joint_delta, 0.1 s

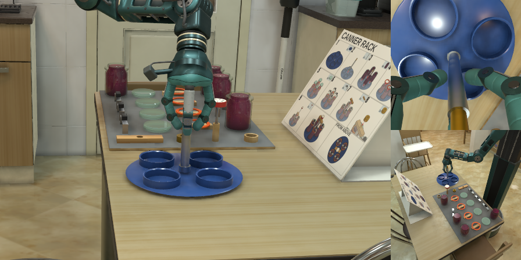R joints 55 20 75 -31 -75 -121, 296 -393 114, 2 5 -100, 36 93 6, 26, tips 0 -21 152, 19 11 152, -18 11 153. Torso joints 783. Base. Camera -175 -1592 509, 36 88 -30, 93 -36 5

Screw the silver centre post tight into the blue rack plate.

R495504493494492519492t500505500i496498500m504497500 B500500500
